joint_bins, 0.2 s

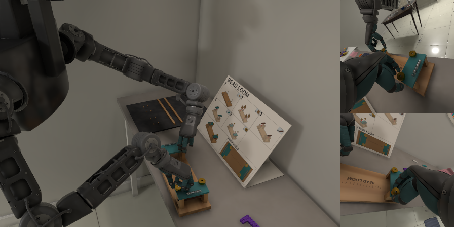R joints 28 29 -47 110 14 -81 49, 525 -102 95, 0 1 -100, 100 4 0, 19, tips 15 28 124, 24 61 125, 6 62 126, -10 43 55. L joints 47 32 -53 82 87 -79 -66, 526 116 94, -1 1 -100, 18 98 1, 35, tips 15 -22 124, 24 -72 125, 6 -71 125, -10 -40 66. Torso joints 412. Base. Camera 586 -791 866, -11 82 -56, 99 14 0

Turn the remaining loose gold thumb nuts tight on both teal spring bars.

128 128 128 128 128 128 128 10 128 128 128 128 128 128 128 128 128 128 128 128 124 132 130 136 123 137 145 92 128 128 128 128 128 128 128 128 128 128 128 128 128 128 128 128
